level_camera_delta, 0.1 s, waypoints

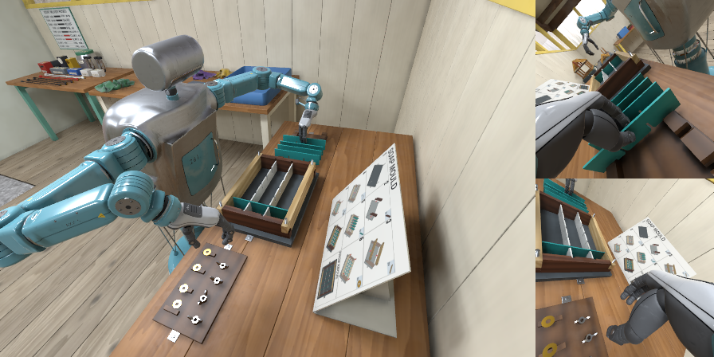R -173 488 377, 0 100 0, 97 0 22, 52, tips 15 13 124, 21 80 125, 4 80 125. L 132 608 1040, -3 100 -8, 37 9 92, 0, tips 15 -40 124, 21 -54 125, 4 -54 125. Base. Camera 660, -4 63 78, 100 7 0

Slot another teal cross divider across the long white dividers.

R500500500499500500501t500500500i500500500m500500500 L499439498t501487495i499509497m500503498 B500500500
